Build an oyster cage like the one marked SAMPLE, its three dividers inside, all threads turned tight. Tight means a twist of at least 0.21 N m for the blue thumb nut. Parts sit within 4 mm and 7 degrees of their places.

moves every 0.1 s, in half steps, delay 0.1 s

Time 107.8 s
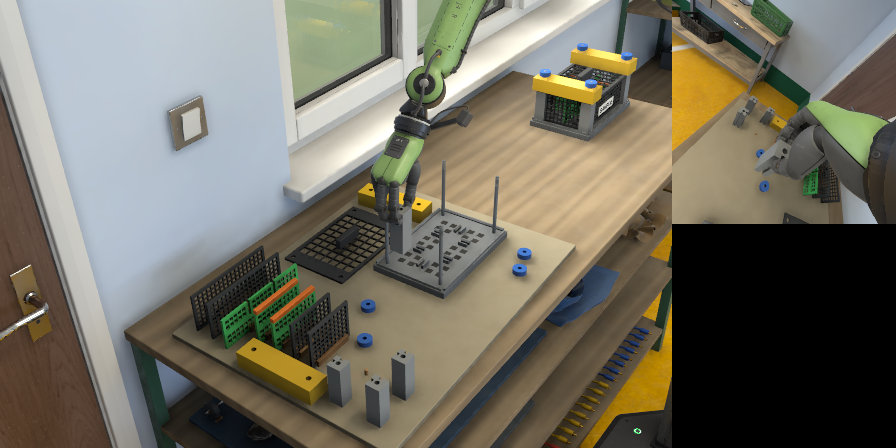C533 R523696555501600499437499422022t515528624i524564626m507565625r490543556e574594607

B443500506
B451500506
B462500504
B476500503
hold
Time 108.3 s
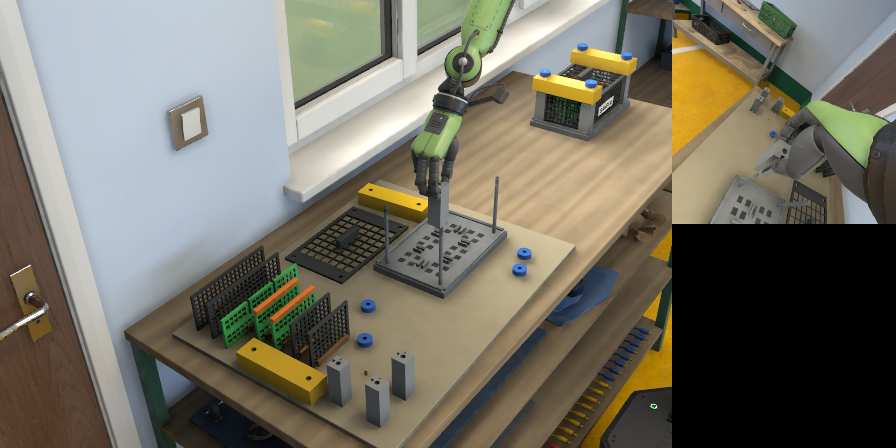C533 R539695571500600499439499421022t516528624i524564626m506564625r490543556e588595623

hold
hold
hold
hold
hold
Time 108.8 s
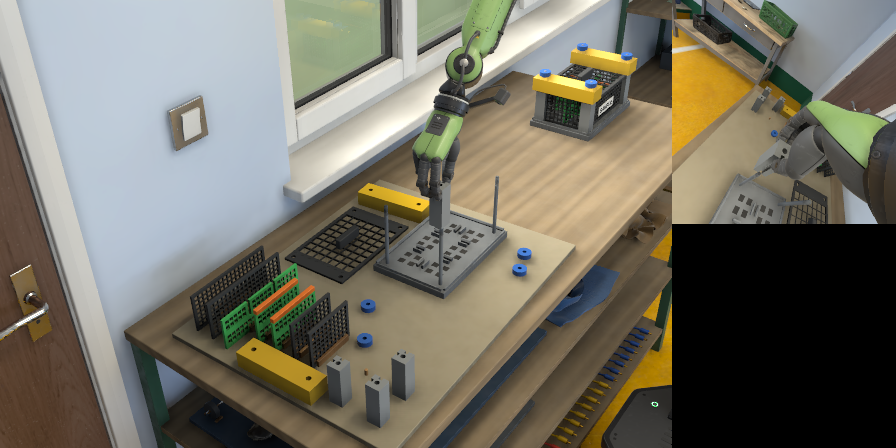C533 R538696570501600499439500421022t516528624i524565626m506565625r490543556e588594623

hold
hold
hold
Rt502521493m500492497
hold
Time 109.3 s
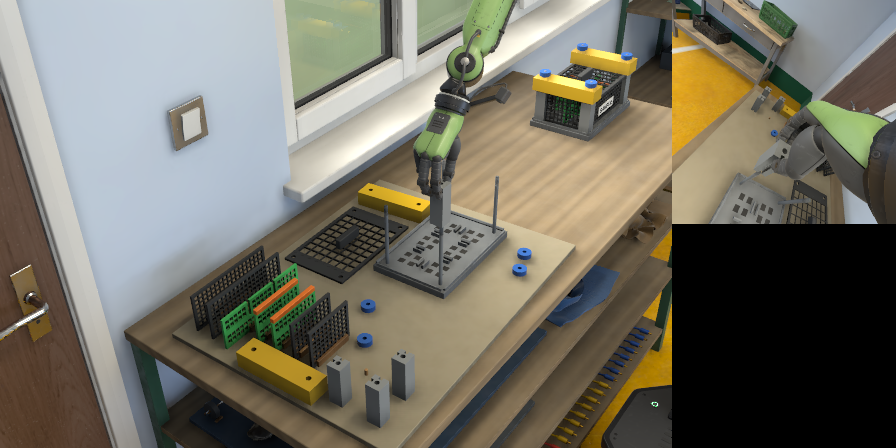C533 R538696570501600499439500421022t516528624i524565626m506565625r490543556e588595623

R503500503500498500500
R505504505500496500500
R504506507500496500500
R504506507500496500500
R505504505
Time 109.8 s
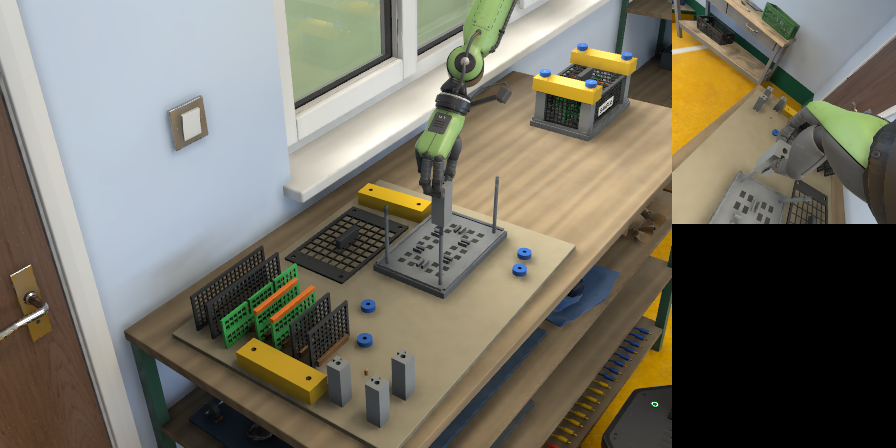C533 R539697571501600499441500420022t515528624i524565626m506565625r490543556e588595625

hold
hold
hold
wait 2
R500500502
hold
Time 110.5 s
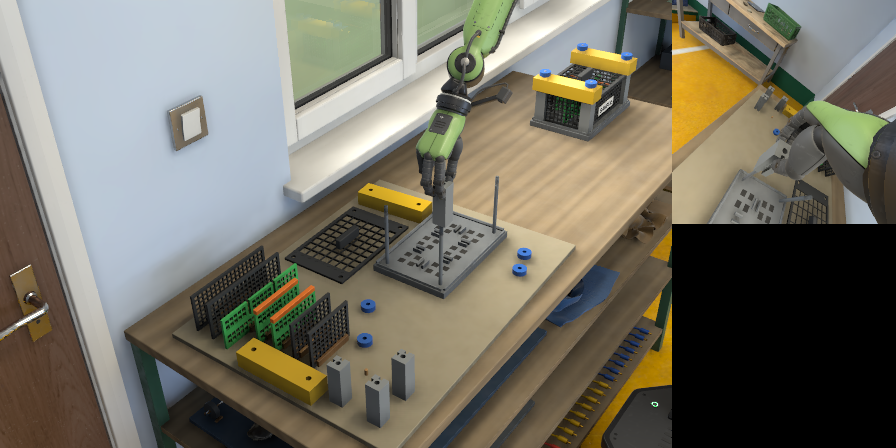C533 R539697572501600499441500419022t515528624i524565626m506565625r490543556e588596625

hold
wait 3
R500502500
R500504500
R500506498e500508500
R500508498e500510500
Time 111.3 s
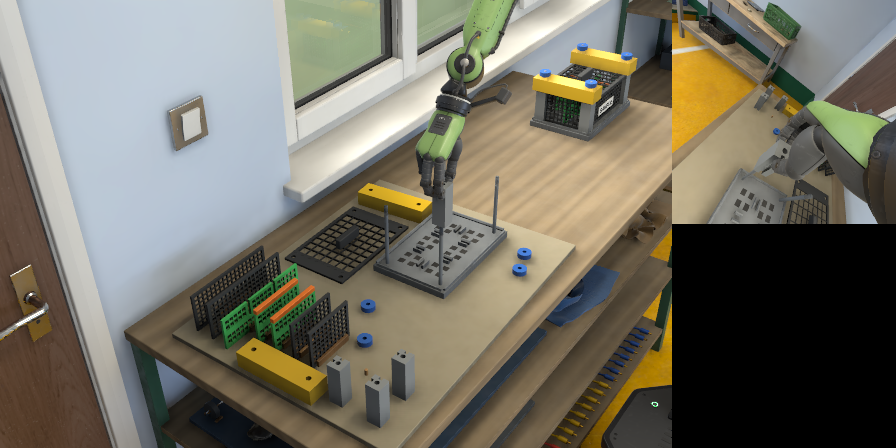C533 R539698572501600499441500419022t515528624i524565626m506565625r490543556e588597626

R500510498e500510500
R500508500e500508500
R500506500e500508500
R500506500t501521493e500508500
R500506500
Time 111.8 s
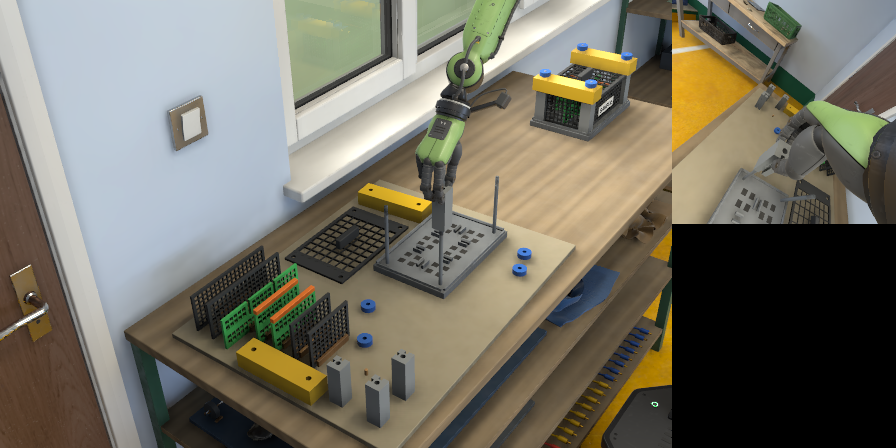C533 R539700572501600499441500419022t515528624i524565626m506565625r490543556e588599626

hold
hold
hold
R502502499
R502508499e500510502
R500520500e500522500
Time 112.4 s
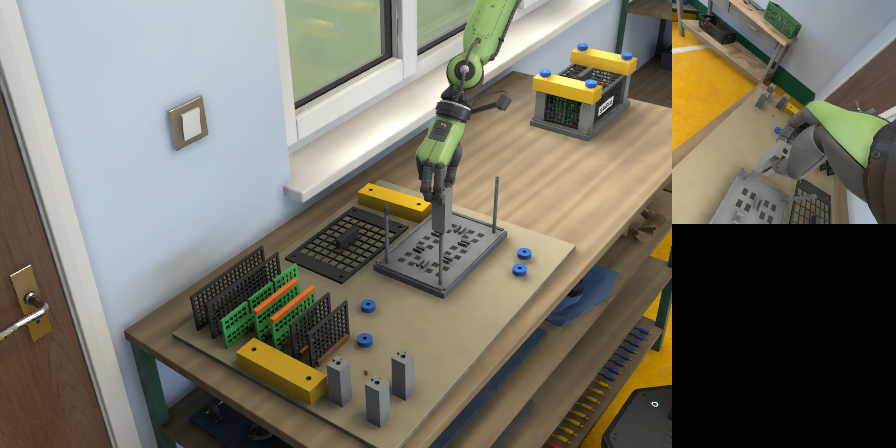C533 R539701572501600499441500419022t514528624i524564626m506565625r490543556e588600626

R498534500e500534500
R498548500e499544496
R500558500e498546493
R500558500e499546496
R499554498e499546496
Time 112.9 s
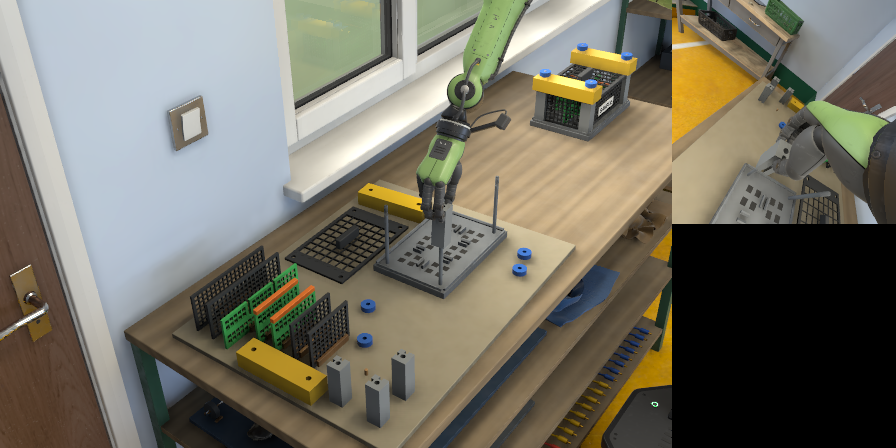C533 R539713572501600500441500420022t514528624i524564625m506565625r490543556e588611625

R498550500e499544498
R500550500498498501500e499546498
R500550500t504521494e500546498
R498552500e499546498
R498552500e499546498
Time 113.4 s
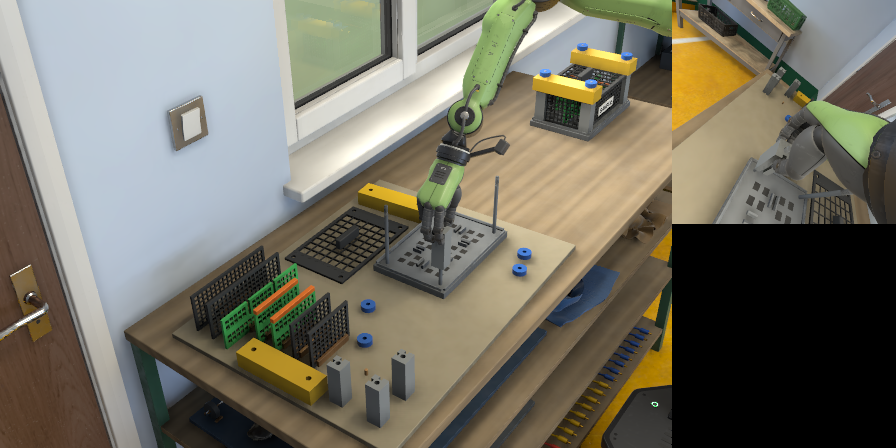C533 R539726572500600500441500419022t515529624i524565626m506566625r490543556e588624625

R500548498e500546498
R500540498e501546502
R500526500e501534504
R500512500e500514500
hold
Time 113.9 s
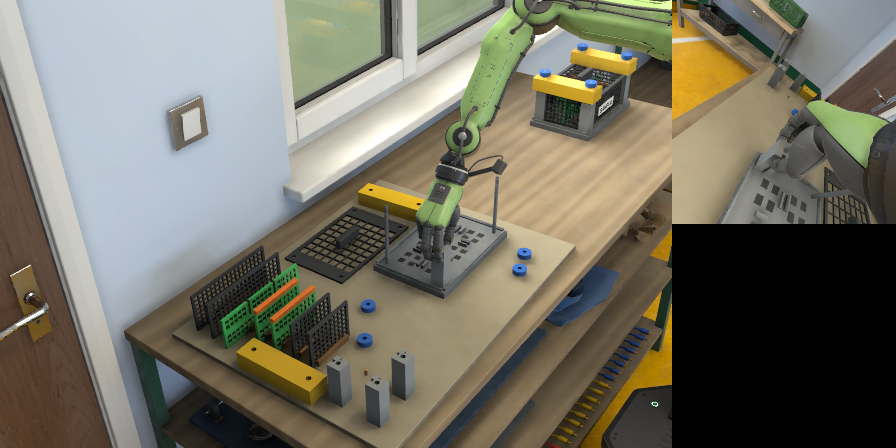C533 R539734572500600499441499419022t515528624i524565626m506565625r490543556e588633626

hold
hold
hold
hold
hold
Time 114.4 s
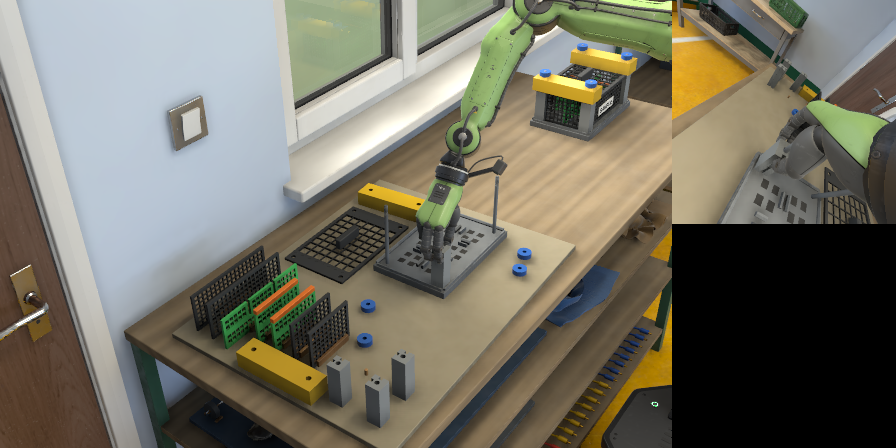C533 R539734572500600499441499419022t515528624i524565626m506565625r490543556e588633626

R500502500
R500506500
R500506500
R500506498
hold
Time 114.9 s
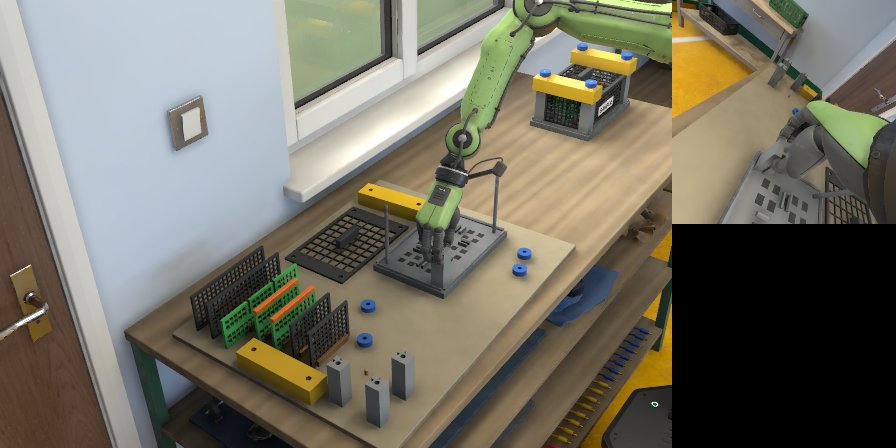C533 R539735572500600499441499419022t515528624i524565625m506565625r490543556e588634626

hold
R500500500
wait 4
Rt501512497i500493498m499495498
Rt500501500i500499500m500499500
Rt500499500i500501500m500501500
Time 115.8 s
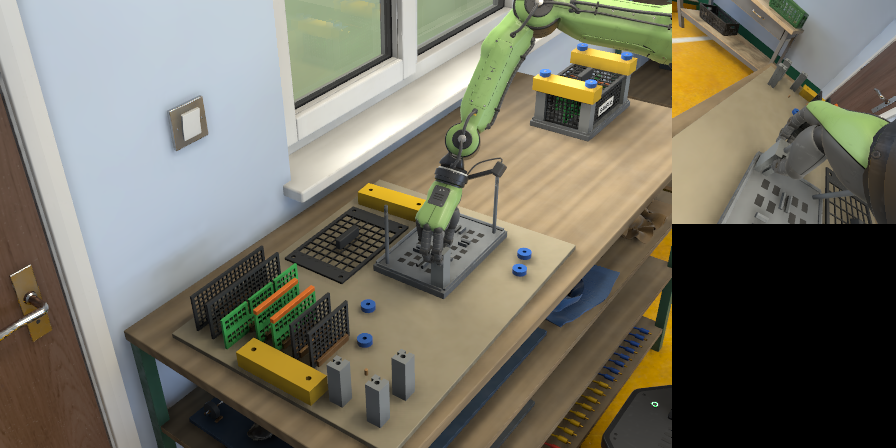C533 R539735572500600499441499419024t515526625i524565626m506566626r490543556e588634626

Rt500498500i499503500m500503500
Rt500497500i500504500m500504500
Rt500494500i500507500m500507500r500499502
Rr500499505
Rt500497500m500503500r500498507
Rr500498506
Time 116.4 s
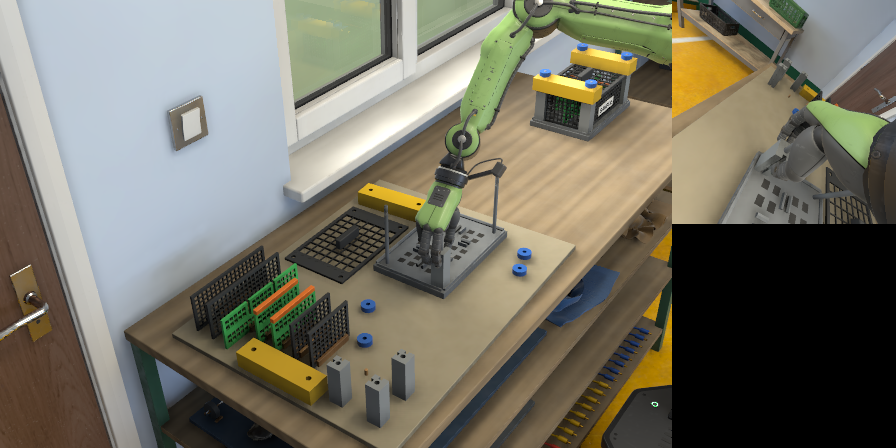C533 R539736572500600499441499419038t515520625i524573626m506573625r490542559e588634626

Rr500499505
hold
Rr500500502
hold
hold
R502496500
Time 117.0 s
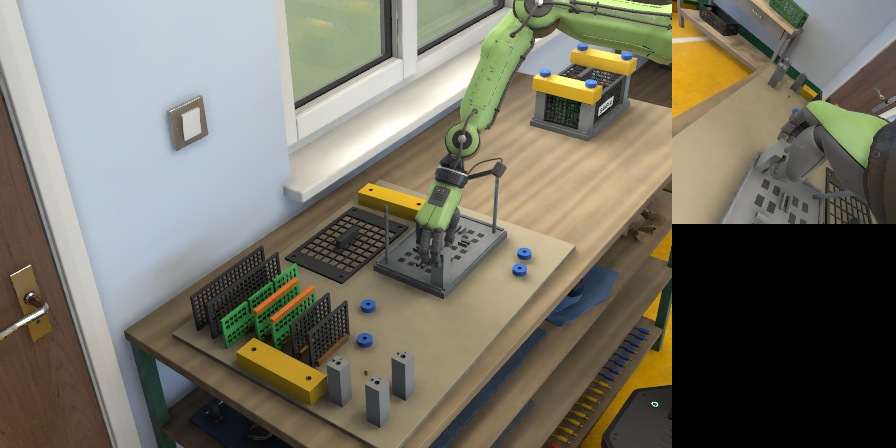C533 R539736572500600499441499419038t515520625i524573626m506573625r490540566e588634626

R502486500e500484500
R500470500e500470500
R500454500e501460502
R502444500e502454507
R502442500e502454507
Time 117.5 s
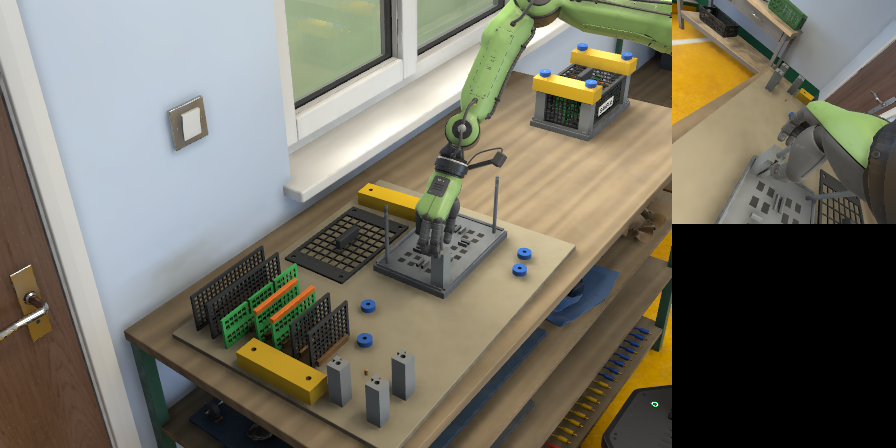C533 R539727571500600498442499419038t515520625i524573626m506573625r490540566e589626626

R504446501e501454502
R504448501e500454500
R504450501e500454500
R501454502e500454498
R503468503e499460496
